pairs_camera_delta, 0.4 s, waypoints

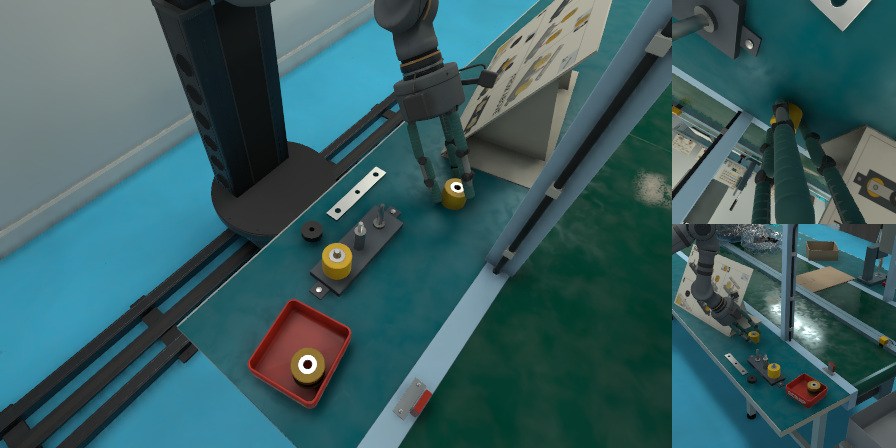R 205 -62 681, 35 87 36, -46 -17 87, 48. Camera 1299, 1 -57 -82

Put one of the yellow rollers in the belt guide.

position x=+0 y=+0 z=+0 grip=-6
